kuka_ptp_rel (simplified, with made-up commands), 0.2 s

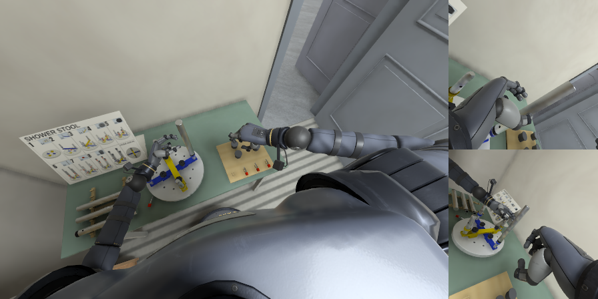R joints -11 73 -27 135 34 -17 17, 371 -174 303, 28 30 -91, 62 67 41, 14, tips 17 26 106, 17 67 107, 6 44 74, -10 40 66, -22 39 59. L joints 2 24 -26 86 135 -28 -24, 499 63 253, 9 -100 0, -100 -9 2, 36, tips 15 -22 124, 24 -73 125, 6 -73 125, -10 -40 66, -22 -39 59. Torso joints 846. Base. Head -20 62. Camera 111 -22 820, 44 -16 -88, -34 -94 0

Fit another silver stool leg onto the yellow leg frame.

R: PTP_REL {A1 -0.19, A2 0.26, A3 0.26, A4 0.12, A5 0.04, A6 0.12, A7 0.19}
R: GRIP(14.2)
L: PTP_REL {A1 -3.54, A2 9.21, A3 -0.83, A4 8.18, A5 -0.17, A6 4.53, A7 2.17}
L: GRIP(36.4)
L: SET_thumb({thumb_x 0.0, thumb_y 4.0, thumb_z 0.6})
L: SET_index({index_x 0.0, index_y 0.2, index_z 0.0})
L: SET_middle({middle_x 0.0, middle_y -0.8, middle_z 1.0})
SET_torso({t1 -1.1})
